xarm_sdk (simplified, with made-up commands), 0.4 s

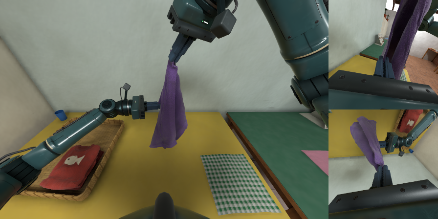R 455 -29 545, 41 42 -81, -44 87 22, 4. L 512 12 343, 18 -98 -3, -98 -18 1, 3. Base. Head 0 36. Camera 117 0 608, 81 0 -59, 0 -100 0
right.set_servo_cartesian([455.0, -28.9, 544.8, 164.5, 32.8, -161.9])
right.set_gripper_position(30)
left.set_servo_cartesian([512.3, 11.8, 343.3, 164.1, -88.1, -63.9])
left.set_gripper_position(23)
base.move(0.0, 0.0, 0.0)
head.move(0.0, 36.1)

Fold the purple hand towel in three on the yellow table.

right.set_servo_cartesian([454.9, -28.9, 545.0, 164.4, 32.8, -162.0])
right.set_gripper_position(0)
left.set_servo_cartesian([512.3, 11.8, 343.4, 165.7, -88.1, -65.6])
left.set_gripper_position(1)
base.move(0.0, 0.2, 0.0)
